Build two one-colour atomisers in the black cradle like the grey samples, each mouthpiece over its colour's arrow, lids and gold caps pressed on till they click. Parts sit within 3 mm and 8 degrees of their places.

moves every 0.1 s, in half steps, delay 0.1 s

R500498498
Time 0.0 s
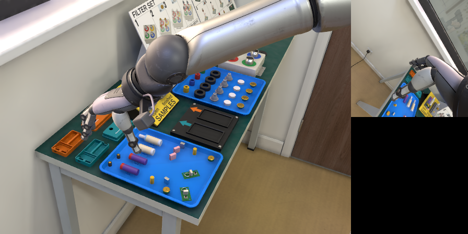C537 R479607368500600500406500534081t513490603i518589604m503590605r489590602e572540370

R500502498
R499510494500498496500e491506511
R497526492499496492500e479516528
R493542487499496488500e464528546
R487556490500496486500e454544563
R480562496499500488500e444560578
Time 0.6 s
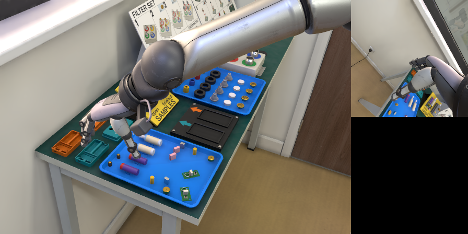C537 R478611367504600500405504532081t513490603i518589604m503590605r489590602e569542374

R473560511501504492500e443578588
R466556532500514498500e447590592
R461550556502522504500e455600593
R460546578501532510500e465604588
R465540594502538514500e478602580
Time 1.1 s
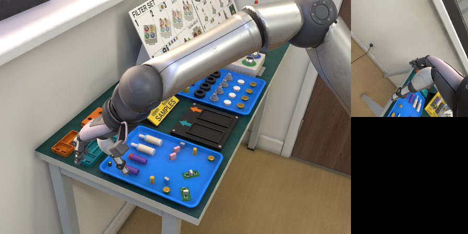C537 R471625372509600499408508539081t513490603i518589604m503590605r489590602e556563396

R472536599504540515500e488594567
R481530592505536513500e496576552
R489522571505528511500e500552534
R495512544503518506500e502532520
hold
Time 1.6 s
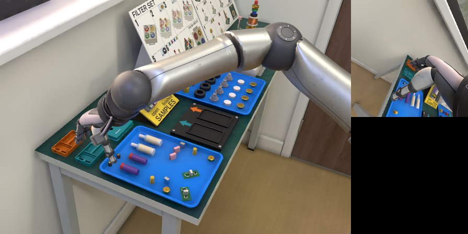C537 R466632390501600500420501560081t513490603i518589604m503590605r489590602e554577406

hold
hold
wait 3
R503496494
hold
hold
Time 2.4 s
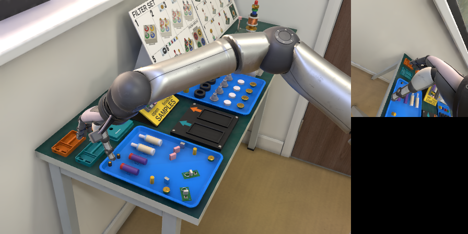C537 R466632392499600501423499563081t513490603i518589604m503590605r489590602e554579407

hold
hold
B500498501
B502491505
B505480510
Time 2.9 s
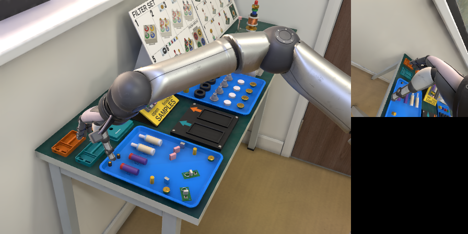C537 R466632392499600501422499563081t513490603i518589604m503590605r489590602e554579407

B507469515
B509459520
B511451525
B513445528
B514440531
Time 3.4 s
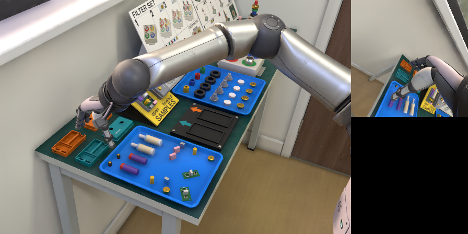C537 R463632405499600501417499556081t513490603i518589604m503590605r489590602e549579427

B515437532
B516437532
B515439531
B514442530
B512447527
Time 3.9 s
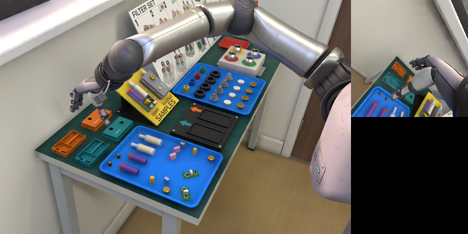C537 R457632420499600500412499547081t513490603i518589604m503590605r489590602e542579449

B511454524
B509463519
B506472514
B503483509
hold
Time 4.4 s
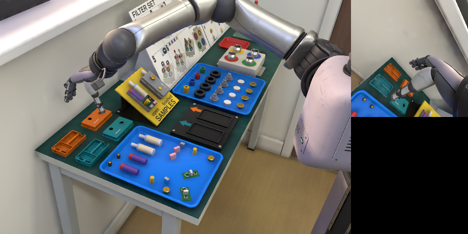C537 R452632430499600500408499540081t513490603i518589604m503590605r489590602e533579467

hold
hold
hold
hold
hold
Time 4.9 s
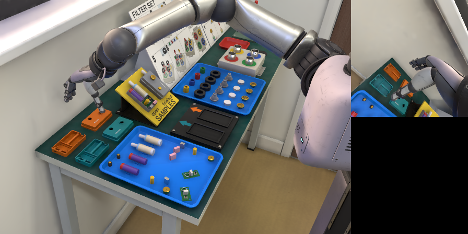C537 R452632430499600500408499540081t513490603i518589604m503590605r489590602e533579468

hold
hold
hold
Ri501500500r500491501
Rm501500500r500464495
Ri502500500m502500500r502446473
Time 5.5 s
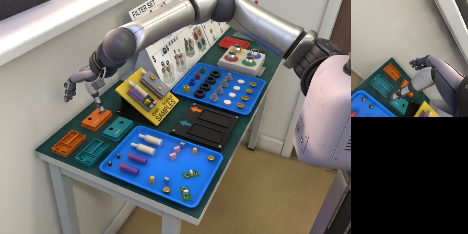C537 R452632430499600500408499540081t513490603i518589604m503590605r489584603e533579468

Rr502456456
Rr502480463
Rr501496481
Rr500499494
Rt500501500i500499500m500499500r500500495
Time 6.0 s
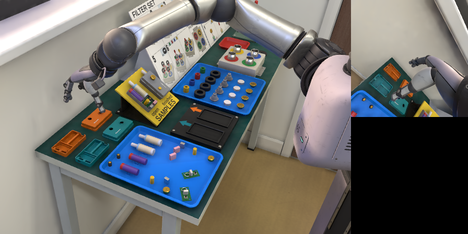C537 R452632430499600500408499540081t513489603i520589604m505590605r491533560e533579468

R502504498t500509501i500488501m500491500
R502512500t500511501i500486501m500488500r500501498
R504528500t500508501i500494500m500488500
R504546502t500506500i500496500m500495500
R503566504500502500500t500502500i500499500m500499500
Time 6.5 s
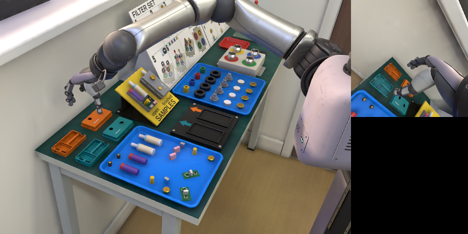C537 R452635430499600501408499540065t513500605i520577605m505577605r491534556e532580469

R503584504t500512500i500493500m500496499r500500499
R505596505t500502500i500499500m500499500r500501500e488544503
R505600505500502502500t500512500i500494500m500493500r500500499e490546503
R505596507t500497500i500502500m500500501r500500501e490546501
R505584507e488544497
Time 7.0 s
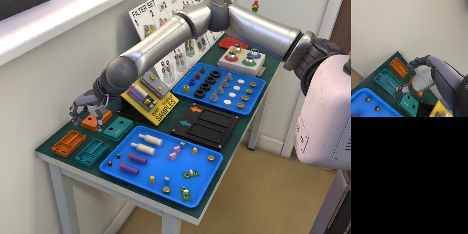C537 R453652432499600500409499541053t513507605i520573605m505574605r491534555e531586469

R503564504
R504546502
R504526500
Rr500500499
R502502498
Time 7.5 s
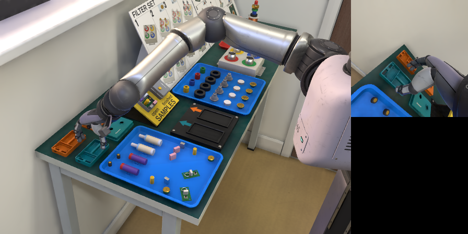C537 R453666433499600500409499541057t513504605i520574605m505574606r492534556e529593468

hold
hold
R500516496502502500500
R500534496
R500540496
R500530498500500500500
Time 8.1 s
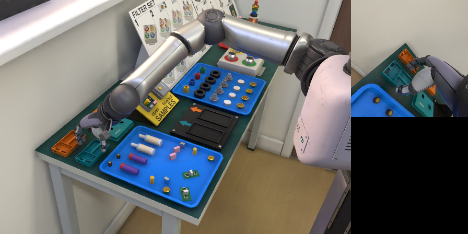C537 R453670433499600501409498542058t513504605i520574605m505574606r492534555e528595467

R502516498
hold
hold
hold
Rt500503500i500496500m500496500
Rt500504500i500495500m500495500
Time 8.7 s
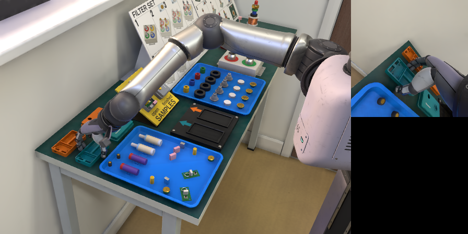C537 R453673433499600501409498542058t513504605i520574605m505574606r492534555e528597466

Rt500504500i500495500
Rt500504500i500495500m500495500
Rt500504500i500495500m500495500
Rt500499500i500495500m500494500
Rt500502500i500499500m500499499
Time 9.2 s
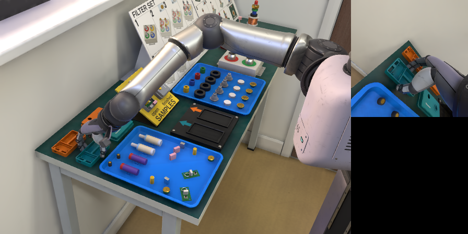C537 R453673433499600501409498542048t513508605i520568605m505568606r492534555e528597466

Rt500508500i500498500m500498499r500500498
Rt501512500
Rt501511499i500497499m500496499r500500497
Ri500496499m500495499
Rt500508499r500500498
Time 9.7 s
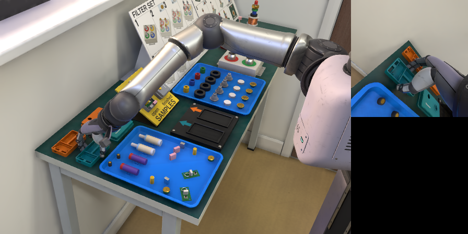C537 R453673433499600501409498542046t513509605i520568605m505568605r492534553e528597466

Rr500500498
hold
Rr500500498
R500492498
R500480498r500501498
R508464501500496500500
R522446505500490500500
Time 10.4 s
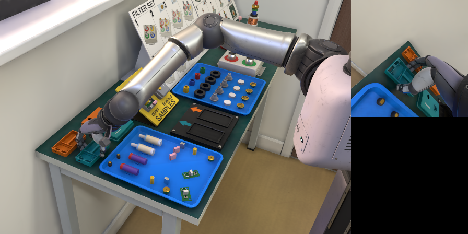C537 R453672433499600501409498542046t513509605i520568605m505568605r492534549e528596466

R547446514500476500500i499496500r500501499e535464561
R576458525500458500500e556468589
R607476535500440498500e583474615
R634488542500426498500
R650496544500418498500
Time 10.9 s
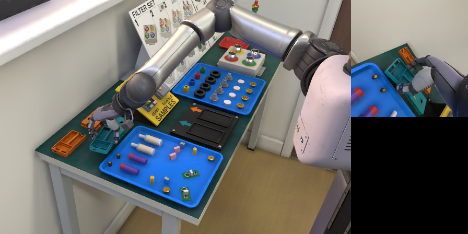C537 R467663438499600501401499516046t513509605i520568605m505568605r492536548e541588486

R658498545500414498500
R656500545500414498500
R650502542500416498500
R642506541500420498500
R638510539498422498500
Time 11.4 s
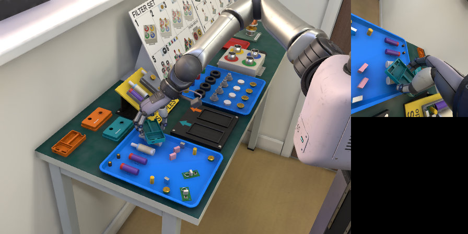C537 R499663449499600501410500456046t513509605i520568605m505567605r492536548e574592507

R635514534498424498500
R629516530498424500500
R621518529498430500500
R596516524498444498500
R568512518500460498500
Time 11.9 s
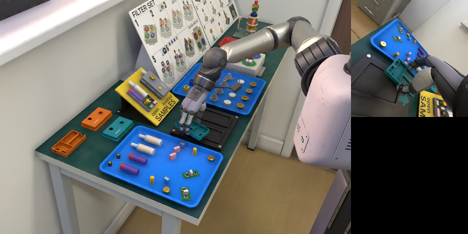C537 R524666456498600501441499419046t513509605i520568605m505567605r492536548e602614509

R537506510500476498500
R517504506
hold
hold
hold
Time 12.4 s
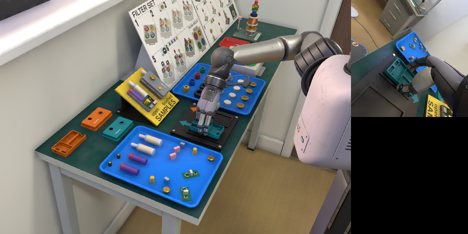C537 R533667458499600500457499410046t513509605i520568605m505567605r492536548e610620506

hold
hold
hold
R496500500
hold
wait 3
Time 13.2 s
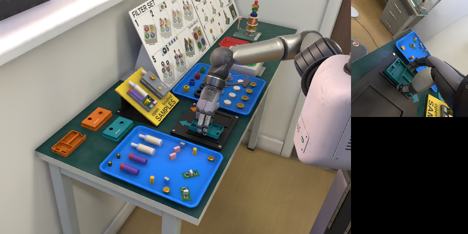C537 R533668459499600500457499410046t513509605i520568605m505567605r492536548e610620506

R498504498
R498508496500498498500
R498512496
R498512498
R498508498
hold
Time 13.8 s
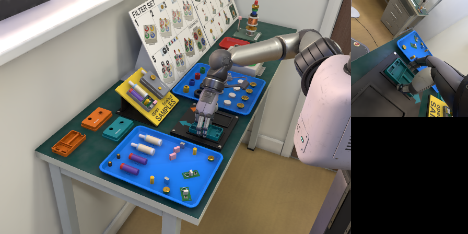C537 R532670458500600500458500409046t513509605i520568605m505567605r492536548e608619506

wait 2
Rt500504500i500498500m500498500
Rt500501500i500501500m500500501
Rt500499500i500502500m500502500
Rt500497500i500503500m500503500
Rt500496500i500504500m500504500
Rm500504500
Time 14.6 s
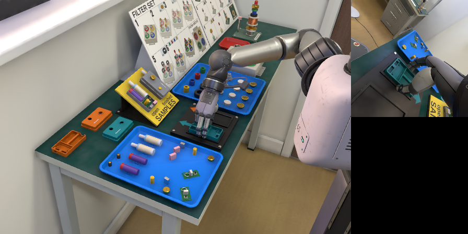C537 R532670458500600500458500409050t513506605i520570605m505569605r492536548e608619507

Rm500504500
Rt500499500i500502500m500504500r500499502
R500498498t500501500i500501500m500502500r500499504
R500494498t500501500r500499505
R500488498r500499505
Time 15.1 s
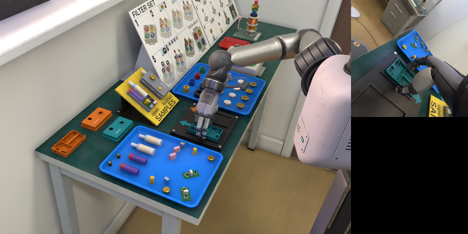C537 R532670458500600500458500409057t513504605i520573605m505574605r492535550e608619507

R498482498r500499504
R498482500
hold
hold
R500498498
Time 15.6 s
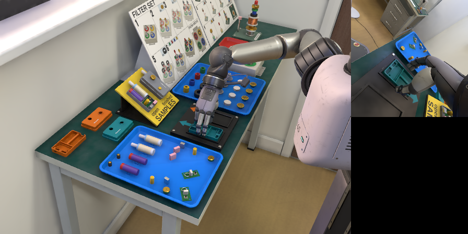C537 R532667459500600500458500409056t513505605i520573605m505574605r492533555e608619506

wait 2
R486494496500506500500t500499500i500501500m500501500
R469488492500514500500
R435478486500530500500
R405470483500544500500
R374466477500558500500
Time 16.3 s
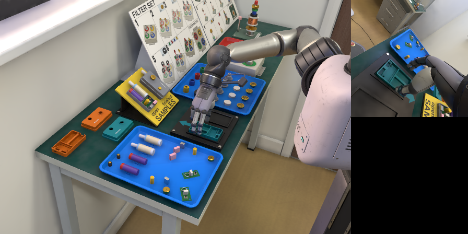C537 R528665458500600500451500413058t513504605i520574605m505575605r492533555e604616508

R352468474500568502500
R340476471500572502500e332356470
R337486468500574502500e332384444
R337492464498574504500e340422426
R335498464498574504500e347454413
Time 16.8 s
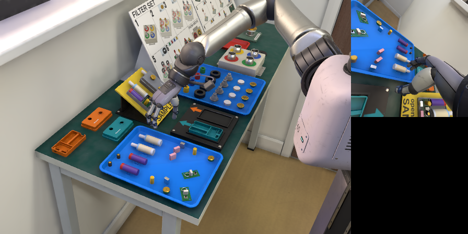C537 R497660453501600501416501446058t513504605i520574605m505575605r492533555e573588506

R335502464498576504500e357480402
R335508464500576504500e364502391
R335514466502576504500e372522378
R337520466502576504500e381542365
R351522468502570504500e398558361
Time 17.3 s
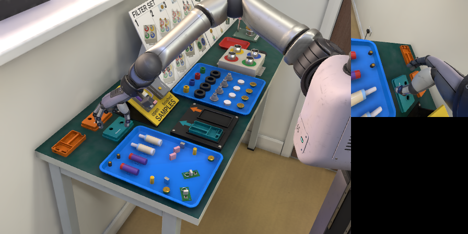C537 R462661447501600500400501498058t513504605i520574605m505575605r492533555e542583485

R371522470500562504500e418568361
R404516478500546504500e445568389
R435510484500532504500
R467506492502518502500
hold
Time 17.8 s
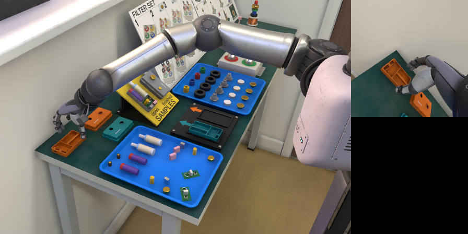C537 R436665441499600500407500538058t513504605i520574605m505575605r492533555e525596459

hold
hold
R502498500
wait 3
R504496498
hold
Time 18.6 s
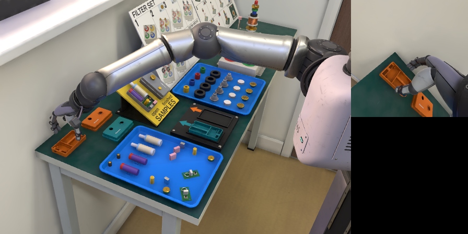C537 R435666441499600501409499541058t513504605i520574605m505575605r492533555e524598456

hold
hold
R502518500
R500536500
R500542498
R500532498
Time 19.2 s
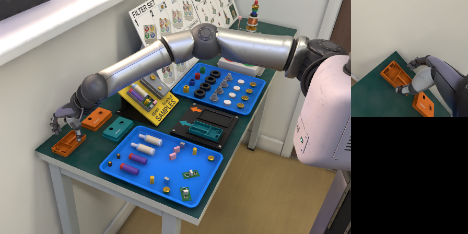C537 R435668441499600501409499541058t513504605i520574605m505575605r492533555e524599455

R502516498500502502500
R502506498
hold
R502500498500500500500
hold
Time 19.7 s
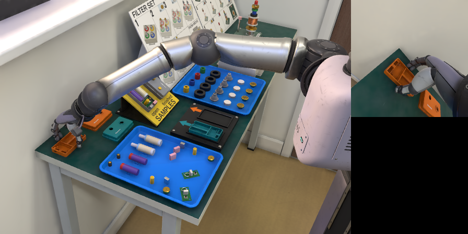C537 R435673441498600501409498542058t513504605i520574605m505575605r492533555e524602454

hold
Rt500505500i500495500m500495500
hold
Ri500495500m500495500
Rt500504500i500495500m500495500
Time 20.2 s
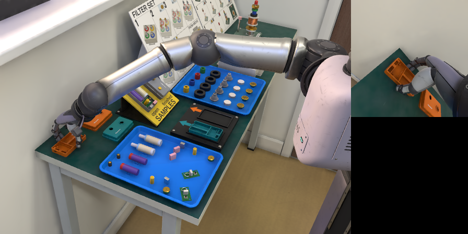C537 R435673441499600501409499542050t513508605i520570605m505571605r492533555e524602454

Rt500504500i500495500m500495500
Rt500499500i501500500m500495500
Rt500504500i500499500m500499500
Rt500509500i500497500m500498500r500501498
Rt500511499i499496500m500498499r500500497
Ri499495500m500496499
Rr500500498
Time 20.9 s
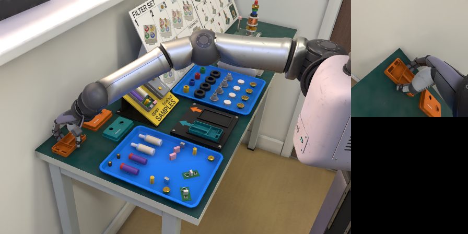C537 R435673441499600501409499542046t513509605i520568605m505568606r492534553e524602454

Rm500495499r500500498
Rr500500498
hold
R500496498r500500498
R500484498
R504470498500498500500
R516442500500494500500i500495499r500501498
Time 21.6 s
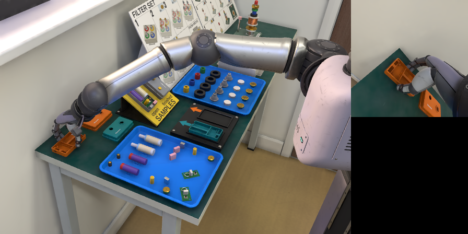C537 R434673441499600501409499542046t512509604i520568606m505568605r492534549e524602454

R536420504500488500500
R567412510500474500500e541412594
R599420514500462500500
R631444520500448500500t501509500i500496500r500501499
R652468524500440500500
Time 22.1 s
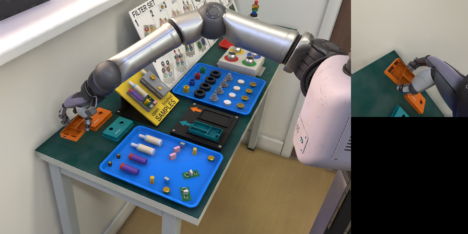C537 R446657443498600501404498526046t512509604i520567605m505568605r492535547e534583474

R664488530500436498500e621476635
R665496532498434498500
R663498538498434498500
R662500542498434498500
R660504545500434498500
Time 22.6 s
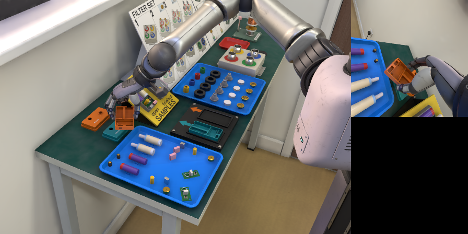C537 R480654452498600500402498480046t513509605i520568605m505568605r492536546e562582500

R658510547500434498500
R653520549498434498500
R649528550498432498500e682696510
R647538554498430498500e667686472
R647544564498432498500
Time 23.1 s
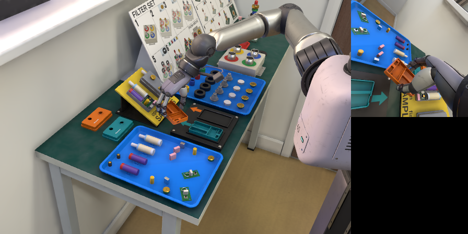C537 R509657462498600499419498441046t513509605i520568605m505568605r492536546e594607510

R639546565500438498500
R623542563500444498500
R595532550500458498500
R564522536500470498500
R536512522
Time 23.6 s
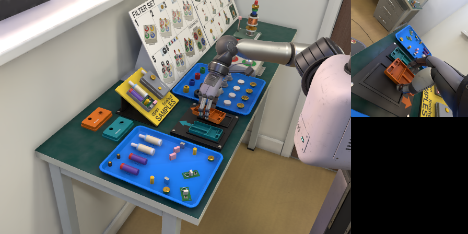C537 R537665475498600498451498413046t513509605i520568605m505568605r492536546e619628500

R515506510500492498500
hold
hold
hold
hold
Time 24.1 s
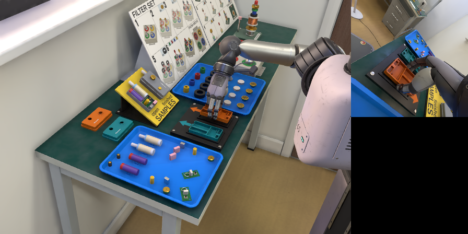C537 R541667478499600498458498409046t513509605i520568605m505568605r492536546e622628498

hold
hold
R498500498
hold
hold
R498500500
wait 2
R498504498500500498500
R498510496e496506500
R498514498
R498514498
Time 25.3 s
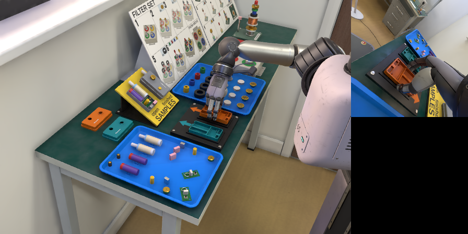C537 R541668478500600498458498409046t513509605i520568605m505568605r492536546e621628499

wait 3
Rt501507500i500497500m500497500
Rt500502500i500499500m500499500
Rt500499500i500501500m500501500
Rt500498500i500502500m500502500
Rt500497500i500504500m500504500
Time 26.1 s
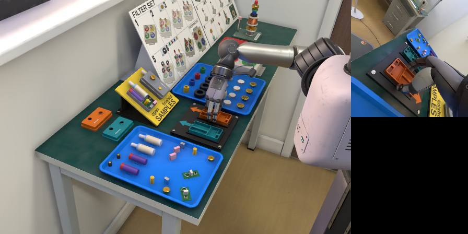C537 R541670478500600498458498409048t513508605i520568605m505568605r492536546e621629498

Rt500496500i500504500m500504500
Rm500504500
Rt500498500m500502500
Rt500501500i500501500r500499504
R500494498t500501500
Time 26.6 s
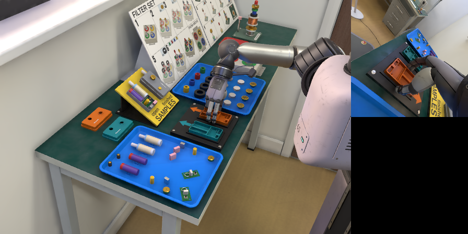C537 R541670478500600498458498409056t513504605i520573605m506573605r492536547e621629498

R500488498r500499504
R500482498r500499505
R498478498r500499505
R498482498
hold
